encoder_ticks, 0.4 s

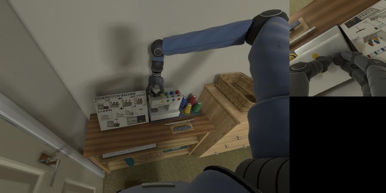R joints 105 41 -114 110 -73 5 101, 722 -236 277, 0 0 -100, 57 82 0, 16, tips 0 -21 177, 15 18 177, -15 17 178. Torso joints 818. Base. Camera 135 -25 875, 69 -15 -71, -22 -98 0
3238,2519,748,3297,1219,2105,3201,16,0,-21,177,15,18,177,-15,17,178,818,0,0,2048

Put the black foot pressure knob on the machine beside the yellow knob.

3206,2528,794,3295,1189,2090,3710,1,0,-10,173,15,11,175,-15,10,175,818,0,0,2048
